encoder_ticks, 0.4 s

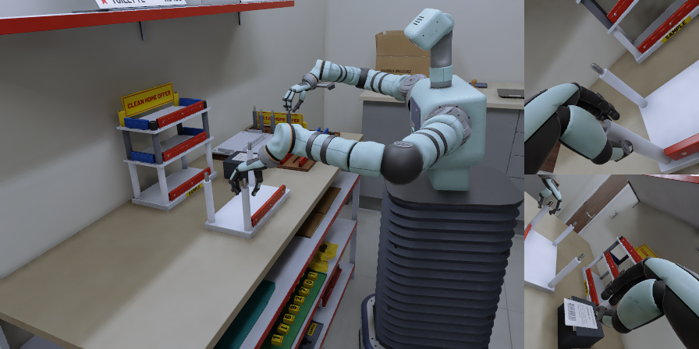R joints 70 73 -42 116 92 -52 34, 527 -132 1126, 30 29 -91, 65 64 41, 11, tips 14 29 102, 18 51 104, 3 54 105. L joints 63 81 -50 98 80 -64 57, 598 366 1023, 16 3 -99, -99 1 -16, 31, tips 13 -18 104, 18 -60 105, 3 -62 106. Torso joints 244. Base. Camera 348 1325 1507, 19 -90 -40, -98 -19 -5
2845,2878,1565,3372,3092,1452,2439,11,14,29,102,18,51,104,3,54,105,2765,2968,1477,3166,2955,1324,2700,31,13,-18,104,18,-60,105,3,-62,106,244,0,0,2048

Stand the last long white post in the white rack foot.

2841,2873,1562,3370,3080,1454,2425,22,13,22,104,18,57,105,3,57,105,2775,2971,1480,3163,2969,1313,2696,31,13,-18,104,18,-61,105,3,-62,106,244,0,0,2048
